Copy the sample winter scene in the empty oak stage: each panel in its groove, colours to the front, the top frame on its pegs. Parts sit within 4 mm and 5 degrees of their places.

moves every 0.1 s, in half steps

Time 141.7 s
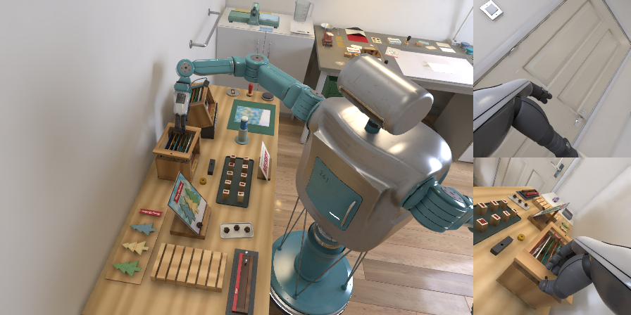C544 R462694488501600499486499401021t516529624i521565625m504565625e530646528 L657699293403490478476535591096t515512623i521394624m504394625e706677383

hold
R499500499503498497500
R500502497506496495500
R500506497
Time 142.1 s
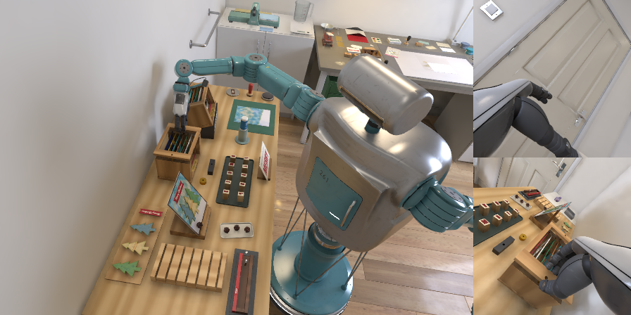C544 R462694488503600501488502401021t516529624i521565625m504565625e529645527 L657699293403490478476535591096t515512623i521394624m504394625e706677383

R499506499
R499506501
R500506500
R500508500
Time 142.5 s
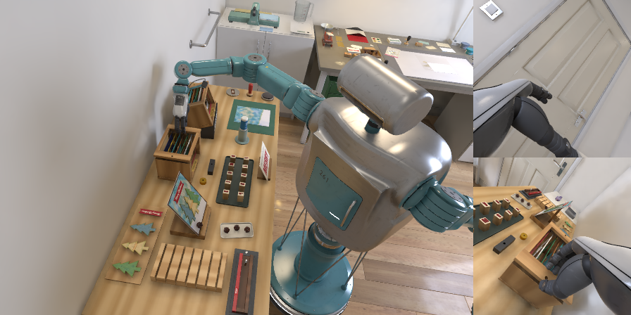C544 R462695488503600501488502401021t516529624i521565625m504565625e528645527 L657699293403490478476535591096t515512623i521394624m504394625e706677383

R500510500
R500510500
R500510500
R500508500
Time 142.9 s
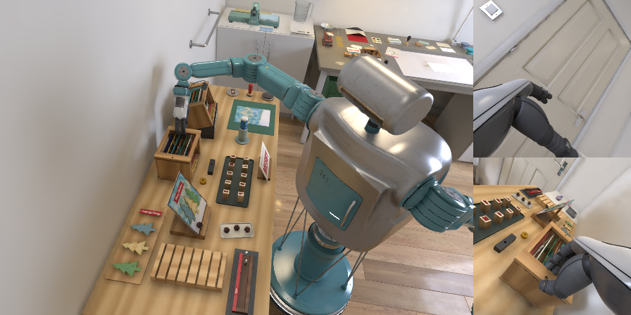C544 R462698488503600501488502401021t516529624i521565625m504565625e528645527 L657699293403490478476535591096t515512623i521394624m504394625e706677383

R500506500
R500504500
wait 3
Rt501509498i499494498m500497499
Rt500499500i500499500m500499500
Ri500501500m500501500
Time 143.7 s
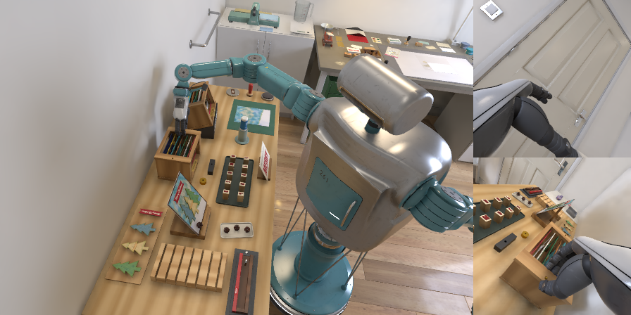C544 R462698488503600501488502401023t515527625i521565626m504566625e528645527 L657699293403490478476535591096t515512623i521394624m504394625e706677383

Rt500499500i500502500m500502500
Rt500499500i500502500m500503500
Rt500498500i500503500m500503500
Rt500495500i500505500m500504500
Ri500504500
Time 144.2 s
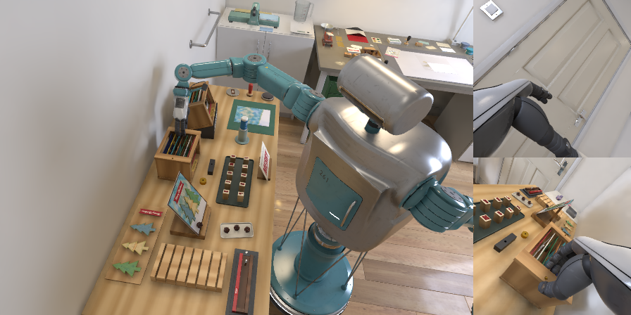C544 R462698488503600501488502401029t515525625i521569626m504569625e528645527 L657699293403490478476535591096t515512623i521394624m504394625e706677383

Rt500497500
hold
R500490500
R500474500
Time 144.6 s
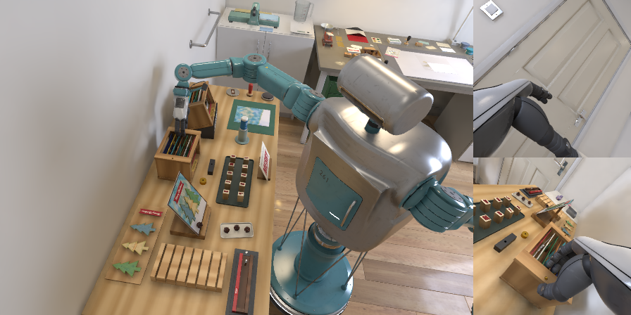C544 R462698488503600501488502401034t515522625i521572626m504571625e528645527 L657699293403490478476535591096t515512623i521394624m504394625e706677383

R501460501
R501456501496500501500
R501452507486500502500
R501448510476500503500
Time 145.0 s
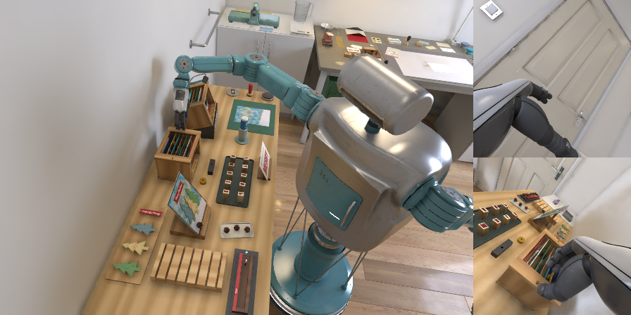C544 R462689488502600497488497401034t515522625i521572626m504571625e529645528 L657699293403490478476535591096t515512623i521394624m504394625e706677383

R502444514470500505500
R502442514468502507500
R502442514467502505500
R502442514467500505500
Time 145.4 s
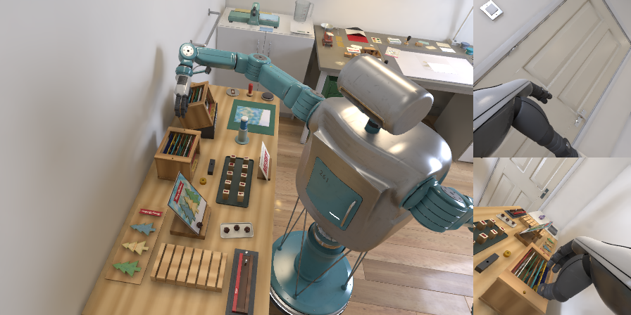C544 R462676490498597474488474404034t515522625i521572626m504571625e532646530 L657699293403490478476535591096t515512623i521394624m504394625e706677383

R501450513471500504500
R501462510479500503500
R500476506487500504500
R501488501
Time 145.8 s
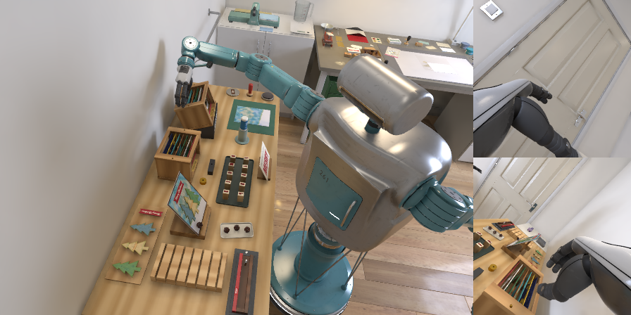C544 R462668492495591459489459410034t515522625i521572626m504571625e533646530 L657699293403490478476535591096t515512623i521394624m504394625e706677383

R500496500497500500500
hold
R500502500
hold
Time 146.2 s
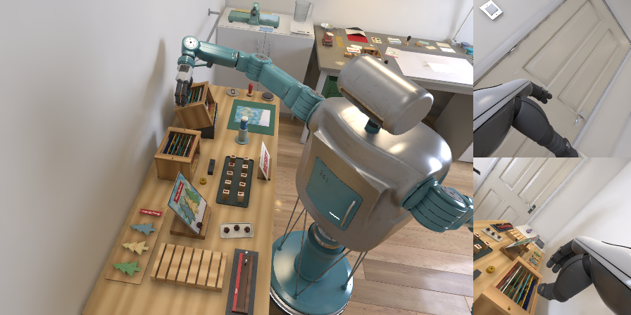C544 R462667492495591458489458410034t515522625i521572626m504571625e533646530 L657699293403490478476535591096t515512623i521394624m504394625e706677383

hold
hold
hold
hold
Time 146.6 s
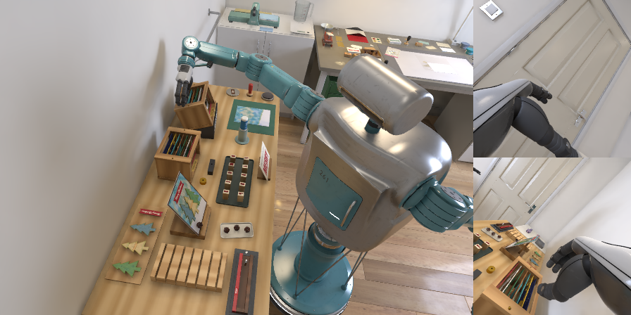C544 R462667492495591458489458410034t515522625i521572626m504571625e533646530 L657699293403490478476535591096t515512623i521394624m504394625e706677383

hold
hold
hold
hold
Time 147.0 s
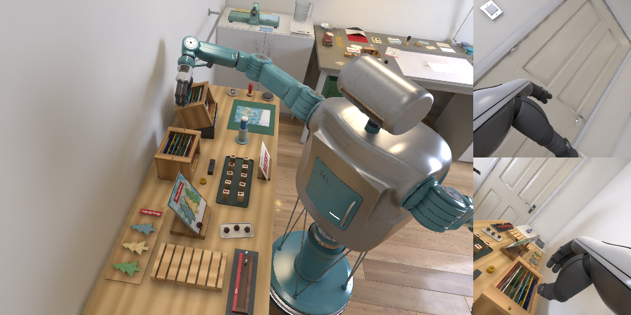C544 R462667492495591458489458410034t515522625i521572626m504571625e533646530 L657699293403490478476535591096t515512623i521394624m504394625e706677383

done
